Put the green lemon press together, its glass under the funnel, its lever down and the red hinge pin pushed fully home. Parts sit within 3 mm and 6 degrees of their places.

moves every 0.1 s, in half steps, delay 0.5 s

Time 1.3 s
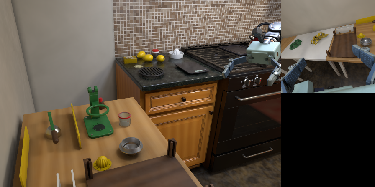C526 R588574426439542433431513571138e694547412

hold
B501499502
B504497508
B508494515
B512492523
B515489530
B519486538
B523484544
B526482551
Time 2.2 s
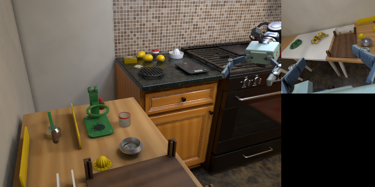C526 R587574426440542432430513570138e694547413

B529481556
B532479561
B535477566
B537476571
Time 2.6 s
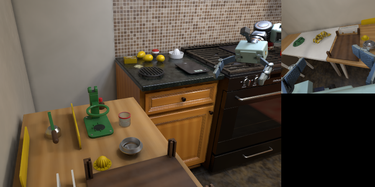C526 R580574426447542426423513563138e688547423

B538475574
B540474577
B542473579
B543472582
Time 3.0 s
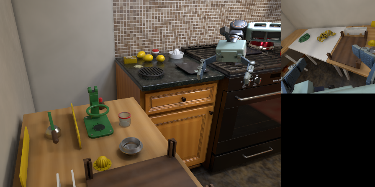C526 R566574425461542418413513548138e674547440

B542473581
B543473582
B543473581
B542473580
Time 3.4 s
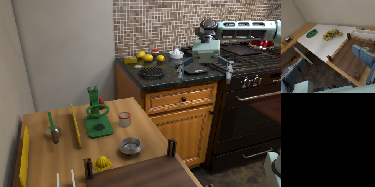C526 R550574420481542411404513527138e652547459

B541473579
B539474575
B537476571
B535477567
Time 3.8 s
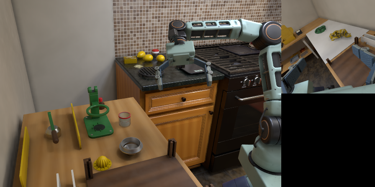C526 R534574410504542409401513502138e623547473

B533478563
B530480558
B526482552
B524484546
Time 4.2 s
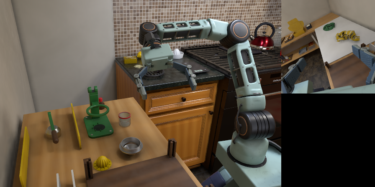C526 R522574397525542413403513478138e593547480

B520486538
B516489532
B512491525
B509493518
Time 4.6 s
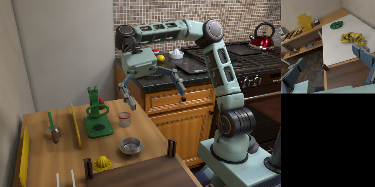C526 R515574385541542419409513460138e568547480

B505496510
hold
hold
hold
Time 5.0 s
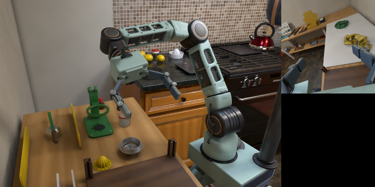C526 R512574378550542424414513450138e552547477

hold
R498510517500506500460
R494520536500514502460
R489528562502524502460
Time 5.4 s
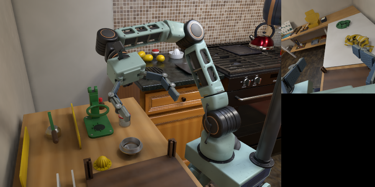C526 R511574376552542426416513448138e548547476

R486540579504530501500
R485546589503534503500
R482548594503536503460e589510540
R482548596505534503468e583514535
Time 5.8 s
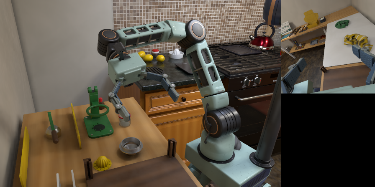C526 R511575378549542424414513451138e550547477

R484548594504534501500e579512524
R484550594504536501500e579512516
R484548594505534503500e572512511
R482548594505534503500e567512506
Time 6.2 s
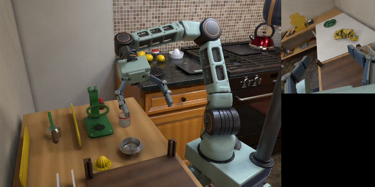C526 R507584396529544415404511474112e567546485

R482548596505536503500e564512501
R482548596505536503500e561512497
R482548596505536503500e554510494
R484548594504536501500e546508494
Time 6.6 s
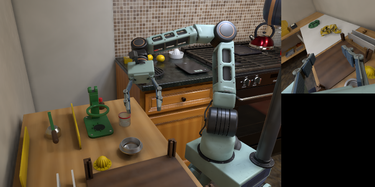C526 R504595417504546411401510501087e585550491

R482548594504538501500e541508493
R482550594505538503500e538510494
R482550596507536503500e532510495
R484548596506536501500
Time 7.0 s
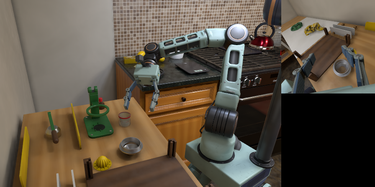C526 R500606438478548415404507528087e600553492

R484546594504536501500
R485544589505534503500
R485542583505532503500
R491530561502524502500
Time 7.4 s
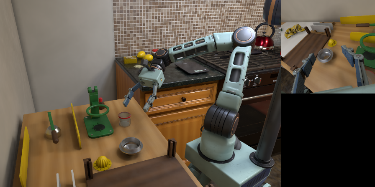C526 R496617459455549426416505554087e609556492

R494520540502516500500
R496510519502508500500
hold
hold
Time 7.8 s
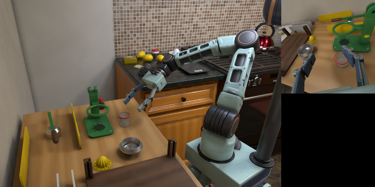C526 R493627479436550441433502574087e614559492

hold
R492518493500500500494
R481536488
R472552484
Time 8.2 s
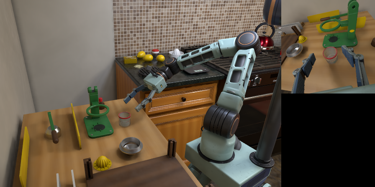C526 R492631487430550448441501581087e616561493

R469560480
R474554483
R483538487
R492518493
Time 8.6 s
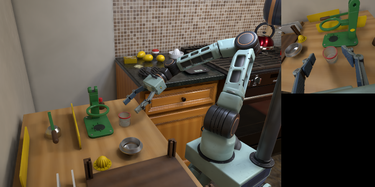C526 R491634486430550448441501581083e615561494

R498506498
hold
hold
R500500500500500500467
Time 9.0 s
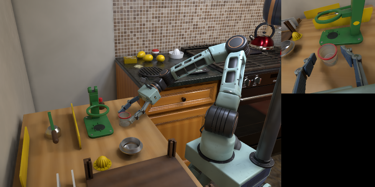C526 R485645482430550448441501580081e610567503

hold
hold
hold
hold
hold
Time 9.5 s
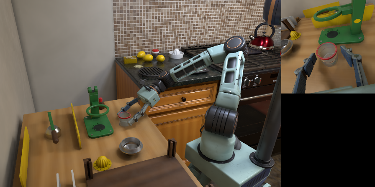C526 R484647482430550448441501581081e608568504

R498496500500500500491
R491486498
R482476494
R466472485
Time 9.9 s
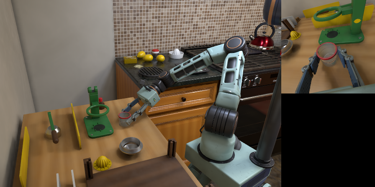C526 R484647482430550448441501581056e608568505

R452474478e466494505
R456484479
R470492486
R484496493
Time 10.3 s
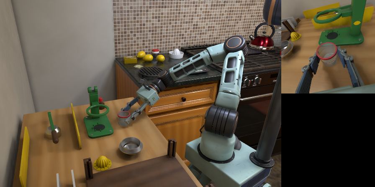C526 R483645481430550448441501581055e608568504

hold
hold
hold
R483498496
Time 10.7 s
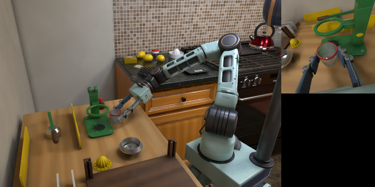C526 R474640477431550448441501580055e601565504

R461500488
R440508478
R430514472
R442518476
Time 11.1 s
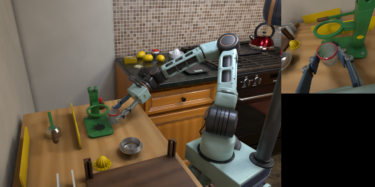C526 R473640477430550448441501581055e600565505

R462516484
R484508493
hold
hold
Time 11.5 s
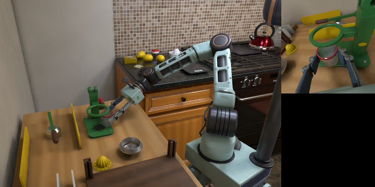C526 R463641473431550448440501580055e592566507

hold
hold
R500500500500500500526
hold
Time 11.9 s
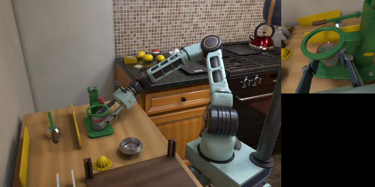C526 R456644470430550448441501581055e583569510

hold
hold
hold
hold
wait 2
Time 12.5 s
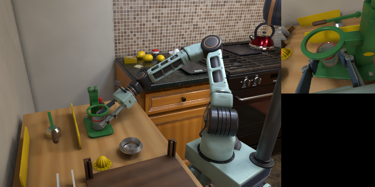C526 R456644470430550448441501581061e583569510

R515500513
R534498525502498502500
R561494534509490502500
R577492532515482503500
R576490518519476504500
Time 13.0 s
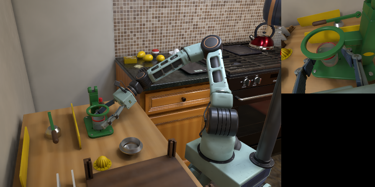C526 R456644470430550448441501581081e583569510

R563488499523472503500
R550488485525470503500
R540488477524470505500e516480478
R535488472524470505500e512482479
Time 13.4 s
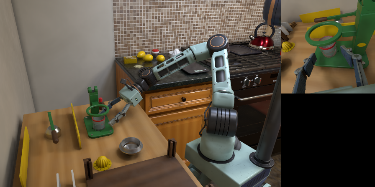C526 R465643476432551448437496578081e590568509

R532486468524470505500
R526486468524472505500
R523488466524472505500
R523488464523470503500
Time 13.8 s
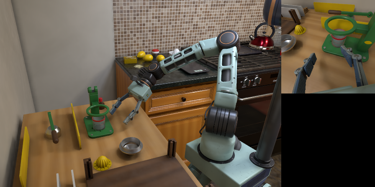C526 R478640475441559444423482561081e598562502

R521488465523470503500
R519488467524472505500
R519488467524472505500
R517488466524472505500
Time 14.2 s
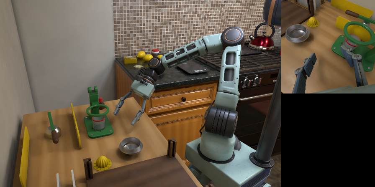C526 R485637468451567445413468539081e600557497

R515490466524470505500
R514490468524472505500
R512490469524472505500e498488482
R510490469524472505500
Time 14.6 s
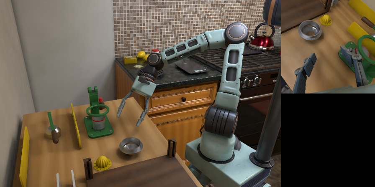C526 R490635461460576448409461512081e599551490

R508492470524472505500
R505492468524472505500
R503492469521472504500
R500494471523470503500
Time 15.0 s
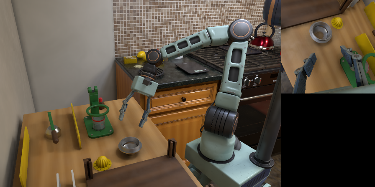C526 R493632454468584456411458484081e599547483

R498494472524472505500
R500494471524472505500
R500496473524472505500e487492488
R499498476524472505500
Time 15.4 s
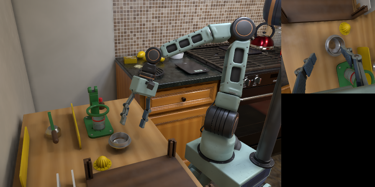C526 R494631447473589465417459461081e598544479

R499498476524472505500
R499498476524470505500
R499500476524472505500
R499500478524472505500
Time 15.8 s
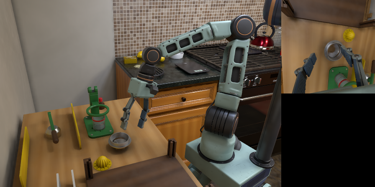C526 R494629441477595478432468434081e595541474

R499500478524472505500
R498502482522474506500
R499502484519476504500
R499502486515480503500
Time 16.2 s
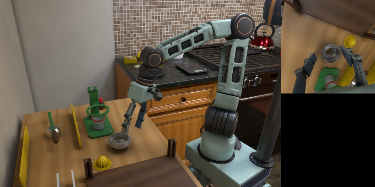C526 R494629435477597490450479416081e591539470

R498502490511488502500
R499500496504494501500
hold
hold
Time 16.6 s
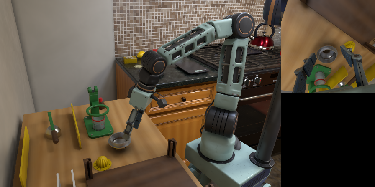C526 R494629431474596503469494405081e589537466

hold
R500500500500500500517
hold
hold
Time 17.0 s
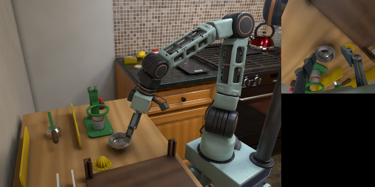C526 R493629429472596507477500403081e587536463

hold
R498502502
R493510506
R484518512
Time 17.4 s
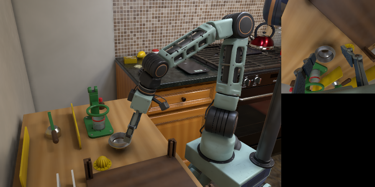C526 R494629429472596506477500403088e588536464

R473528518
R466536524
R464538524
R464536524
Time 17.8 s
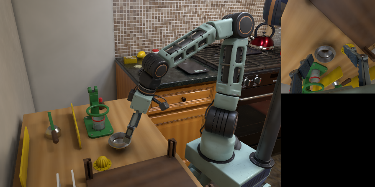C526 R493630430472596506477500403098e588536464

R473526518
R482516512
R491508506
hold
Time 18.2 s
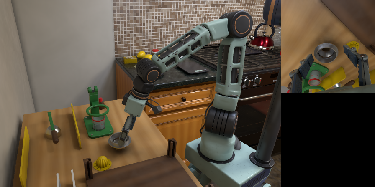C526 R487637434473596506477500403098e583535458

hold
hold
R500500500500500500471
hold
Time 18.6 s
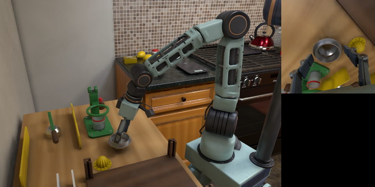C526 R482642438472596506477500403098e577533450

hold
hold
hold
hold
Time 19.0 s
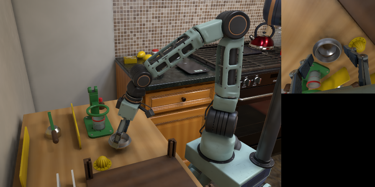C526 R482642438472596506477500403098e577533449

R500498500
R498484502500502500492e503502516
R495464505500506500500e507502525
R489442515500508500500
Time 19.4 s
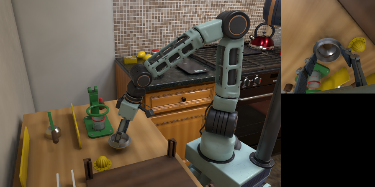C526 R482642438472596506477500403076e577533449

R478426523500510500500
R470420533500510500500
R462420541502510500500
R455426549502510500500
R450436554500512500500
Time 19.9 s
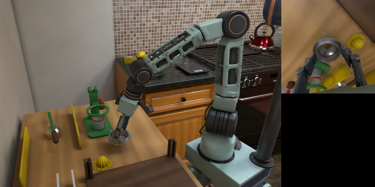C526 R481636439472596507474500403076e578533452

R446452563500514500500
R443468566502514502500
R440488564503512503500
R444508563502512502500
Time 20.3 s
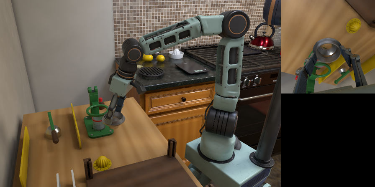C526 R474619447473596509467500406076e578533452

R459520548
R477522527500504502500
R490512512
hold
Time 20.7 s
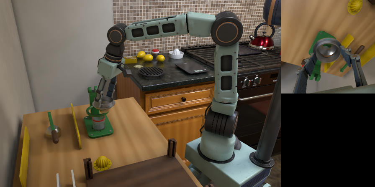C526 R462609460475596511458499409076e567533432

hold
hold
R502500500
hold
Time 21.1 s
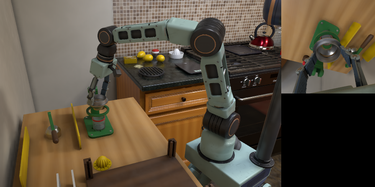C526 R455613469475596513453499412076e552538423

R500506500
R500516500
R502528500
R502536500
R500536500
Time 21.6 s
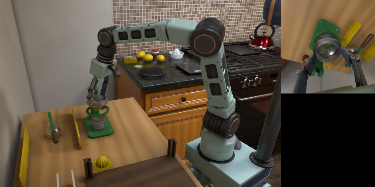C526 R455614469475596513453499412076e551538423

R500528498
R500516498
R500506500
hold
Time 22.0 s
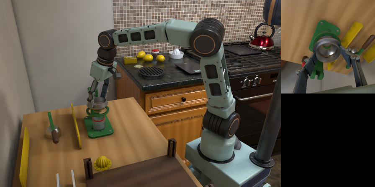C526 R455617469475596513453499412076e551538422

hold
R500502500500500500516
hold
hold
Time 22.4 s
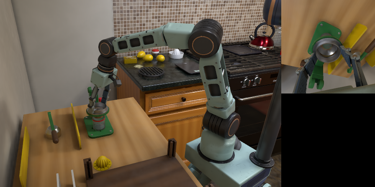C526 R455623469475596513453499412076e550539422

hold
hold
hold
hold
hold
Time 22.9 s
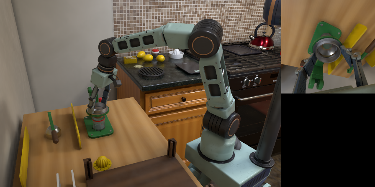C526 R455624469475596513453500412084e550539422

R511488494e513496495
R521478483e533490501
R526474468500498500500
R526476460500496500500
R524484450
R522494442500498500500
